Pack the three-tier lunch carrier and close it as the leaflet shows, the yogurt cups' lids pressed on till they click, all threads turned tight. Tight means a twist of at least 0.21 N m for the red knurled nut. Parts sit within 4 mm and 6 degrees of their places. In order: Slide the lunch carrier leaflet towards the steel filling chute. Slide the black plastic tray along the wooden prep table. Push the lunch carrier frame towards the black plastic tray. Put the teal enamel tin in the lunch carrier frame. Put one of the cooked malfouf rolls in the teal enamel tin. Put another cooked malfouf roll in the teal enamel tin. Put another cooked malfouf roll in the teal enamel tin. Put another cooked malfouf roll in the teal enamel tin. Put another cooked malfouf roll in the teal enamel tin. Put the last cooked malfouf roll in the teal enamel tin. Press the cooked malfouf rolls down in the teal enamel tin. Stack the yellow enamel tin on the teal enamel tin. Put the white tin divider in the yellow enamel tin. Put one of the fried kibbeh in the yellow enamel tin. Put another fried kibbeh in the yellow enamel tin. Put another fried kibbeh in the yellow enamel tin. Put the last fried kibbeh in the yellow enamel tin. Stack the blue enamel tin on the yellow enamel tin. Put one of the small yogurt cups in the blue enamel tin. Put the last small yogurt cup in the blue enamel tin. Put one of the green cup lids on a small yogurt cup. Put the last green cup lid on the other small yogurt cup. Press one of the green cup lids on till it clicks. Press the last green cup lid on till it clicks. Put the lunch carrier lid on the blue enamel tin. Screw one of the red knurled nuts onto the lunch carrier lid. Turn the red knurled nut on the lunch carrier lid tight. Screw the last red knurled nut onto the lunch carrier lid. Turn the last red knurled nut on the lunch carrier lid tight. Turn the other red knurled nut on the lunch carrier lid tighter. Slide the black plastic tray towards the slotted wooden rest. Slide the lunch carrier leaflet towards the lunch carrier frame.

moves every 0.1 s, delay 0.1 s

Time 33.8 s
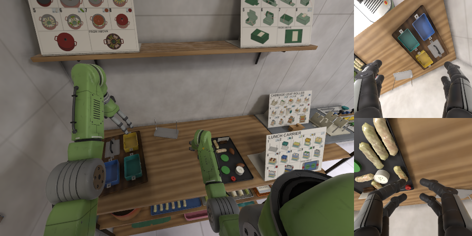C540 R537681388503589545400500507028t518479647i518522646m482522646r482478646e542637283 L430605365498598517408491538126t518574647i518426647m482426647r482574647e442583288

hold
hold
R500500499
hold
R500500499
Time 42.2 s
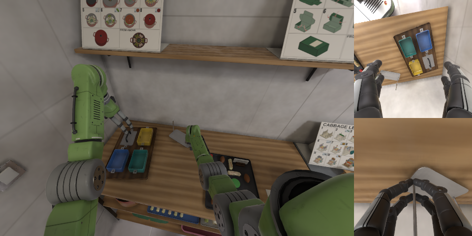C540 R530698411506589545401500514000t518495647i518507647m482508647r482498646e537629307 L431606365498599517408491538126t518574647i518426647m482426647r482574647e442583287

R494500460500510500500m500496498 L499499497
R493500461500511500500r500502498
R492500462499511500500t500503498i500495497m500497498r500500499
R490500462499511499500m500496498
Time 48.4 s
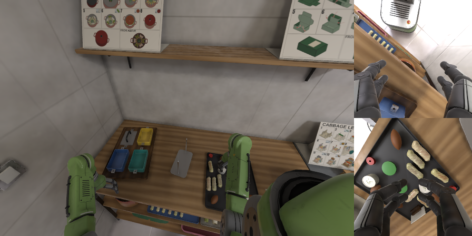C540 R575679343501600501446500584022t518481647i518519647m482519647r482481647e550634271 L406688318507599488412500452114t518565647i518435646m482435646r482565646e436627256

R508509498
R502502499
R500500499
hold
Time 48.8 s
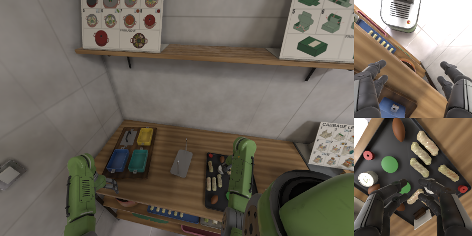C540 R579684343500600500445500584022t518481647i518519647m482519647r482481647e551635273 L406688318506599488412500452114t518565647i518435646m482435646r482565646e436627256

hold
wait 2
R500500500
hold
hold
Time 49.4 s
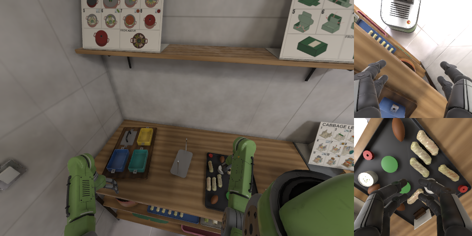C540 R579684343500600500446500584022t518481647i518519647m482519647r482481647e551635273 L406688318506599488412500452114t518565647i518435646m482435646r482565646e436627256

hold
B501502497
B505506487
B510511472
B515516458
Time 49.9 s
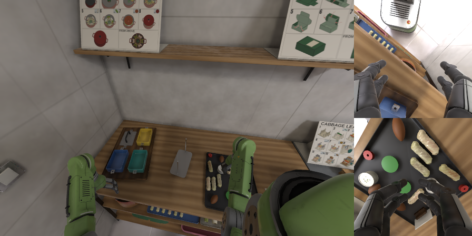C540 R579684344500600500446500584022t518481647i518519647m482519647r482481647e551635273 L406688318506599488412500452114t518565647i518435646m482435646r482565646e435627256

B519521447
B523524438
B525527431
B526528428
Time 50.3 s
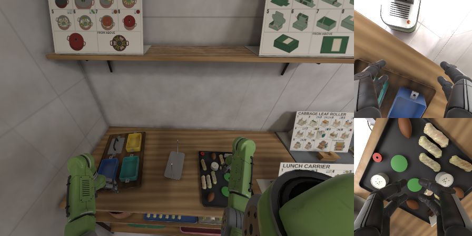C540 R579684344500600500445500584022t518481647i518519647m482519647r482481647e551635273 L406688318506599488412500452114t518565647i518435646m482435646r482565646e435627257

R501500499 B527528427
B526526430
B523524436
B519521445
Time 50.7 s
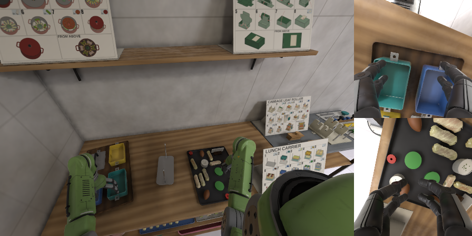C540 R580684344500600500446500584022t518481647i518519647m482519647r482481647e552635273 L407688318507599488412500452114t518566647i518435646m482435646r482565646e436627256

B515517457
B511511470
B506506485
hold
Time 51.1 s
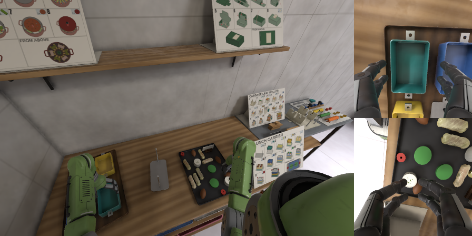C540 R580684343500600500445500584022t518481647i518519647m482519647r482481647e553635272 L407689318507599488412500452114t518565647i518435646m482435646r482565646e437627255

hold
hold
hold
hold
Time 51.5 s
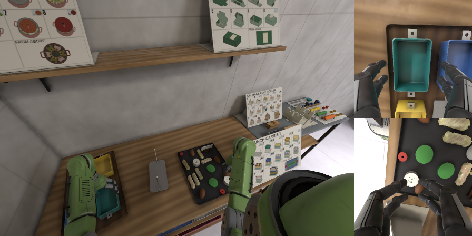C540 R579684343500600500446500584022t518481647i518519647m482519647r482481647e551635273 L406688318506599488412500452114t518565647i518435646m482435646r482565646e436627256

hold
hold
hold
hold
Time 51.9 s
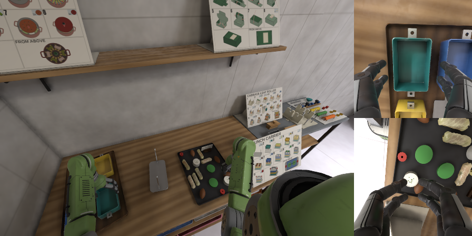C540 R580684343500600500445500584022t518481647i518519647m482519647r482481647e552635273 L406688318507599488412500452114t518565647i518435646m482435646r482565646e436627256

hold
hold
L501504499502500501500
L503510499504500502500
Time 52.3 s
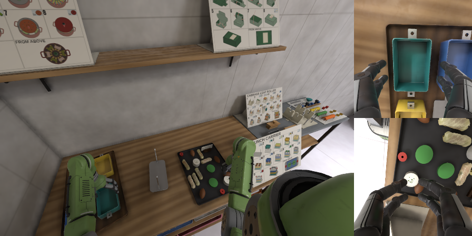C540 R579684344500600500446500584022t518481647i518519647m482519647r482481647e551635273 L406688318506599488412500452114t518565647i518435646m482435646r482565646e436627256

L503517499
L502522499502500501500
L501520499
L500515499
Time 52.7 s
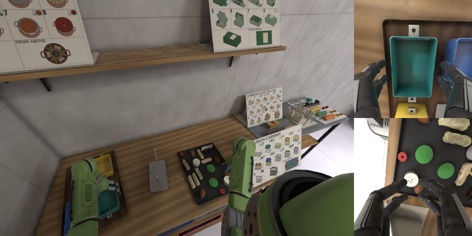C540 R580684344500600500445500584022t518481647i518519647m482519647r482481647e551635273 L407695318504600492412500452114t518565647i518435646m482435646r482565646e437631254

L499507500
L499502499
L500500498
hold
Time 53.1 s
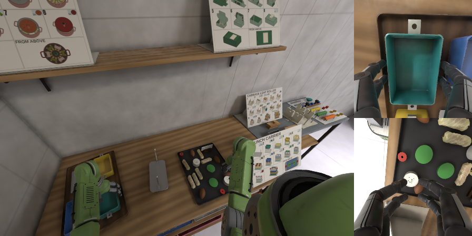C540 R580684343500600500446500584022t518481647i518519647m482519647r482481647e552635273 L407700318504600492412500452114t518565647i518435646m482435646r482565646e438633253

Rt500497500i500503500m500503500r500497500 Lt500496500i500503500m500503500r500497500
Rt500496500i500504500m500504500r500496500 Lt500491500i500509500m500509500r500491500
Lt500488500i500512500m500512500r500488500
Lt500490500i500511500m500511500r500489500
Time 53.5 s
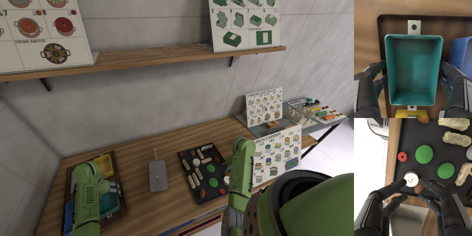C540 R580684344500600500446500584026t518479647i518521647m482521647r482479647e552635273 L407700318504600492412500452107t518562647i518438647m482438647r482562647e437633253

Lt500496500i500505500m500505500r500495500
Lt500498501i500513501m500513501r500487501
Lt500488502i500528500m500528500r500473500
Lt500478501i500539497m500539497r500461497
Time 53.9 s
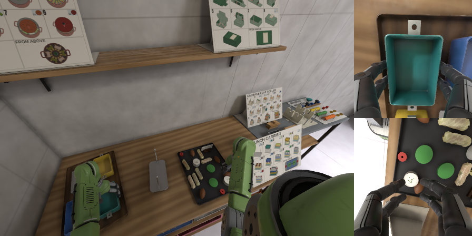C540 R580684344500600500446500584030t518477647i518523647m482523647r482477647e552635273 L407700318504600492412500452095t518557647i518446647m482446647r482556646e438633253

L500498499t500477500i500537497m500537497r500460497
L500493499i500535497
L500485499
L500472500
L504461501500499500500i500536497
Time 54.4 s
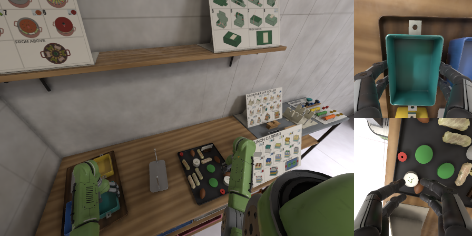C540 R580684343500600500446500584030t518477647i518523647m482523647r482477647e552635273 L407697318504600492412500452094t518556647i518446647m482446647r482556646e438632253

L514458506500497500500
L524460512500495500500
L532463517499493500500
L536465520499492500500
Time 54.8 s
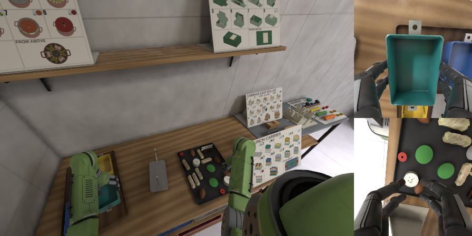C540 R580684344500600500446500584030t518477647i518523647m482523647r482477647e552635273 L413680321504600493414500449094t518556647i518446647m482446647r482556646e439627254

L538465520500492499500
L537466519500492499500
Re500501501 L534468518500492499500e508475515
L531471515500493500500
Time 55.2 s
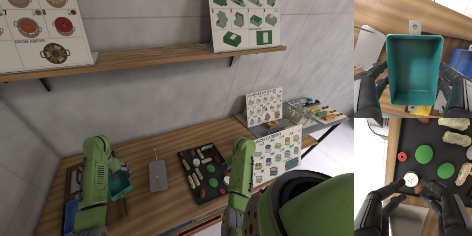C540 R579685343500600500446500584030t518477647i518523647m482523647r482477647e551635273 L428666329505600493421500439094t518556647i518446647m482446647r482556646e443620260

L522479510500495500500
L513488506
L505493503501499499500
hold
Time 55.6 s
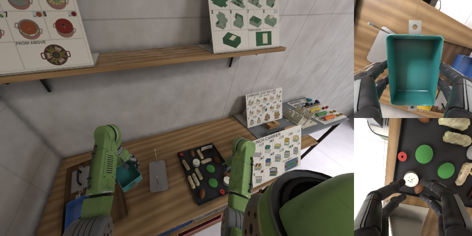C540 R579686343500600500445500584030t518477647i518523647m482523647r482477647e551636273 L438658335505600493426499433094t518556647i518446647m482446647r482556646e445614265

hold
hold
L500499498
hold
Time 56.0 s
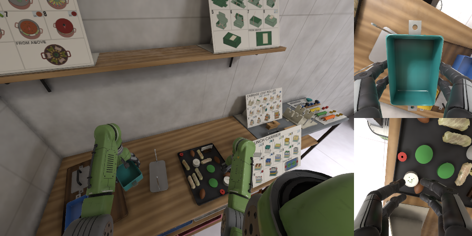C540 R580685343500600500445500584030t518477647i518523647m482523647r482477647e552636273 L439657335506600494426500432094t518556647i518446647m482446647r482556646e446614265

hold
hold
L503498501500502500500
L507497503500504500500
L516497508500508500500
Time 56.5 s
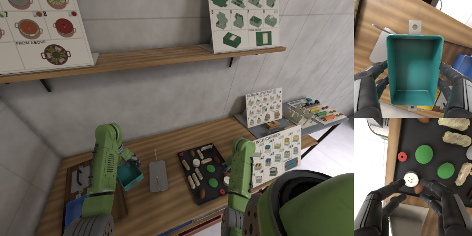C540 R580685343500600500446500584030t518477647i518523647m482523647r482477647e552636273 L441657336506600494424500435094t518556647i518446647m482446647r482556646e446613266

L525498514500513500500
L536499521500517500500
L542499525500520500500
L545499526500522499500
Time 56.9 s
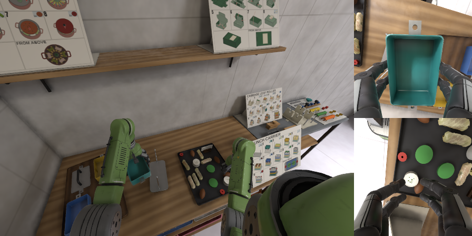C540 R580685343500600500446500584030t518477647i518523647m482523647r482477647e552636273 L455657345503600491411499455094t518556647i518446647m482446647r482556646e452611274

L543499524500522499500
L535500520501518499500
L526503515501513499500
L514513508501508499500
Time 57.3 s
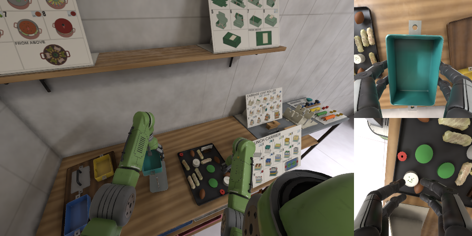C540 R579686343500600500445500584030t518477647i518523647m482523647r482477647e551636272 L469658353502599490402499478094t518556647i518446647m482446647r482556646e457607282

L505522503
L501522500
L499516499
L499508498501500500500
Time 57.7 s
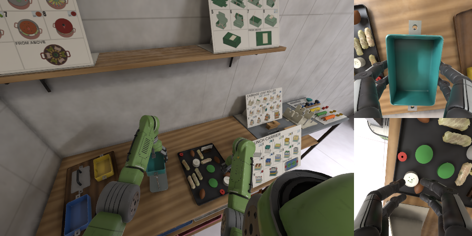C540 R579685343500600500446500584030t518477647i518523647m482523647r482477647e551636272 L472666355502599490401500483094t518556647i518446647m482446647r482556646e460610285

hold
hold
hold
hold
hold
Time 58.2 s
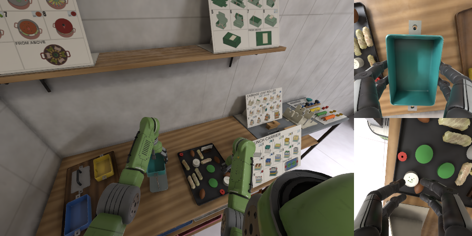C540 R579686343500600500446500584030t518477647i518523647m482523647r482477647e551636272 L472667355502600490401500483094t518556647i518446647m482446647r482556646e460612285

L498499499
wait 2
L499498498
hold
L499499498
L501501498
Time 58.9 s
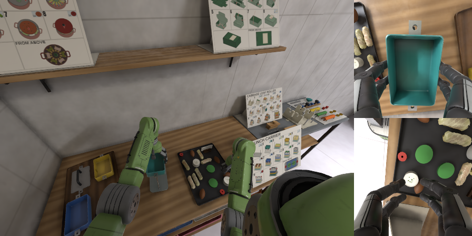C540 R579686343500600500445500584030t518477647i518523647m482523647r482477647e551636272 L472667355502600490401500483094t518556647i518446647m482446647r482556646e460612285

L502502497
L501503498
L500504499
L499503499
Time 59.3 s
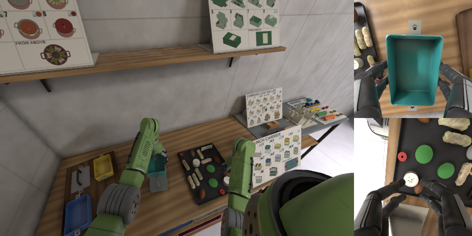C540 R579686343500600500446500584030t518477647i518523647m482523647r482477647e551636272 L473669355502600490401500483094t518556647i518446647m482446647r482556646e460612284

hold
hold
hold
L500505498
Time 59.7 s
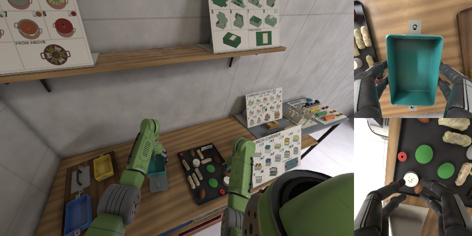C540 R579686343500600500445500584030t518477647i518523647m482523647r482477647e551636272 L473670355502600490401500483094t518556647i518446647m482446647r482556646e460613284

L500514498
L499524498
L499532498
L499539498
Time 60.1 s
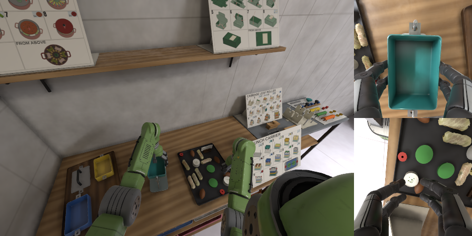C540 R579685343500600500446500584030t518477647i518523647m482523647r482477647e551636273 L473680355502600490401500483094t518556647i518446647m482446647r482556646e460617285

L500538499
L500535498
L500530498
L499521498
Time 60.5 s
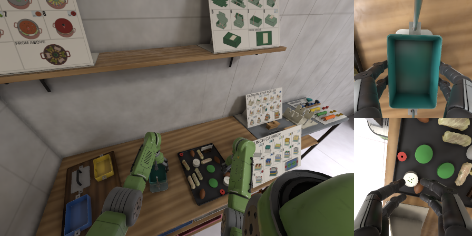C540 R579686343500600500445500584030t518477647i518523647m482523647r482477647e551636272 L473694354502599490401500483094t518556647i518446647m482446647r482556646e460620285

L499512498
L499505498
L500501499
hold
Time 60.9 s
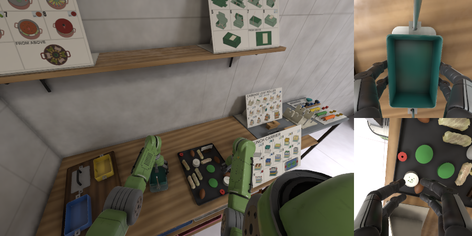C540 R579685343500600500446500584030t518477647i518523647m482523647r482477647e551636272 L472699355502599490401500483094t518556647i518446647m482446647r482556646e460621286

Lt500478500r500459497
R499499499t500503500i500497500m500498500r500503500 Lt500484501i500527499m500527499r500469499
R496500500500497500500t500505499i500492498m500492498r500508498 Lt500494501i500509501m500509501r500489501
R491500502500494500500t500502500i500498500m500498500r500502500 Lt500501500i500499500m500499500r500501500
R483501506500489500500t500506498i500491497m500491497r500509497 Lt500501500i500499500m500499500r500501500
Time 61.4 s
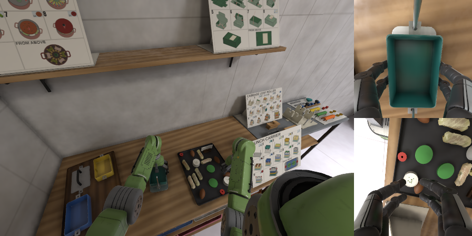C540 R578686344500600500443500582023t518480646i518519646m482519646r482481646e551636273 L473699355502599490401500483096t518557647i518446647m482446647r482557647e460621286

R475502510500483500500t500499501i500502501m500502501r500498501 Lt500502500i500499500m500498500r500502500
R467503513500478500500 L499499499t500502500i500498500m500498500r500502500
R461504515501474500500t500497501 L499498499t500504500i500496500m500495500r500504500
R458504517501471500500 L499493499t500502500i500495500r500503500
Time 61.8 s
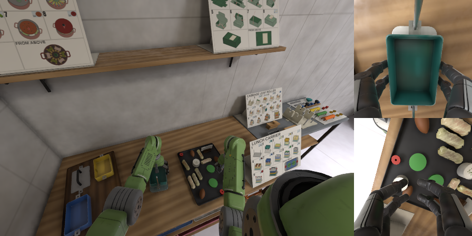C540 R567687349501600499423501563023t518480647i518519646m482519646r482481646e548636275 L473699355502600490401500483101t518560647i518443647m482443647r482560647e460621286

R457504517500470501500 L499487498r500501500
R457504517500471501500 L499476498i500498500
R458505517501471501500 L496469498
R457504517501471501500 L488472497
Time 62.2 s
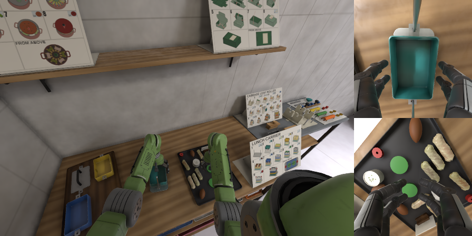C540 R551689356501600499404501529024t518480647i518520647m482520647r482480647e546636280 L473694354502600491401500483106t518561647i518439647m482439647r482561647e460621284

R457504517501471501500 L477481494500500500500
R458504518501471501500 L464490491501500500500
R459504517501472500500 L455496489
R464502514501476500500 L450500488501500501500
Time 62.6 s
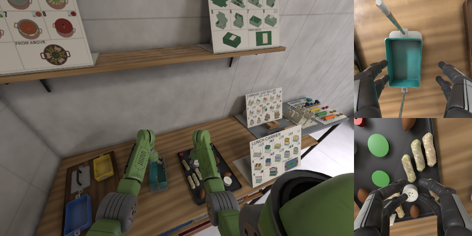C540 R532692364500600499401500486024t518480647i518520647m482520647r482480647e541634288 L463685353502600492401501483106t518561647i518439647m482439647r482561647e455622280

R472502511501481501500 L449500488501500501500
R481501507501486501500 L449499488501500501500
R489500504501492501500 L450499488501500501500
R496500501500497500500e499500503 L450499488502500501500e481498493
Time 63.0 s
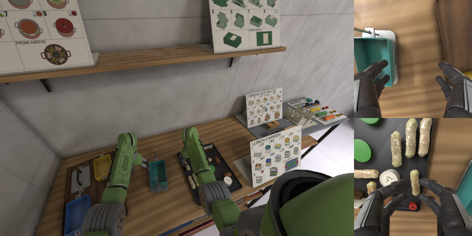C540 R520693370500600500410500457024t518480647i518520647m482520647r482480647e537631294 L442685348502600494401501483106t518562647i518439647m482439647r482561647e447625275

R499499500500499500500e499497503 L450500488e489498496
Re500498502 L449500489501500501500e481498496
L450500489502500501500
L449499488
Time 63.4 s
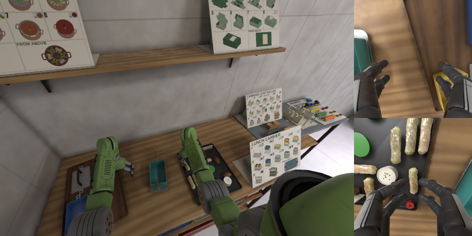C540 R519694371500600500411500454024t518480647i518520647m482520647r482480647e536632295 L420686344501600496401500483106t518562647i518439647m482439647r482561647e439625272

L450499488502500501500
L455499489
L461499491501500501500
L472499493
